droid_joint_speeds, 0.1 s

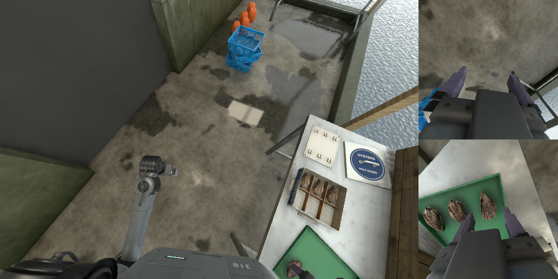R joints -17 92 -100 125 31 -29 -59, -75 -421 89, 0 0 -100, 75 67 0, 66. L joints -22 1 -2 123 4 -101 -2, 304 246 109, 0 0 -100, 0 -100 0, 94. Torso joints 614. Base. Camera 216 6 872, 37 4 -93, 10 -100 0

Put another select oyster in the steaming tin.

[-0.01, -0.04, 0.00, -0.03, 0.01, 0.00, 0.00, 0.30, 0.00, 0.00, 0.00, 0.00, 0.00, 0.00, 0.00, 0.00, 0.000, 0.000, 0.000, 0.00]
